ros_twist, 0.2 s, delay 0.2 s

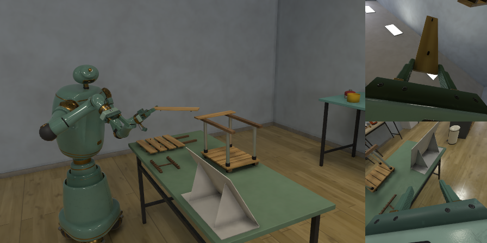R 552 -409 365, 78 -17 -60, -21 -98 1, 66. L 599 -24 369, 86 1 50, -1 100 1, 57. Base. Camera 1247 -1852 828, -24 93 -28, 97 24 -4

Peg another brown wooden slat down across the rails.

right_twist: {linear: {x: 0.000, y: 0.000, z: 0.000}, angular: {x: 0.00, y: 0.00, z: 0.00}}
right_gripper: {position: 0.066}
left_twist: {linear: {x: 0.000, y: 0.000, z: 0.000}, angular: {x: 0.00, y: 0.00, z: 0.00}}
left_gripper: {position: 0.047}
cmd_vel: {linear: {x: 0.126, y: -0.231}, angular: {z: 0.21}}
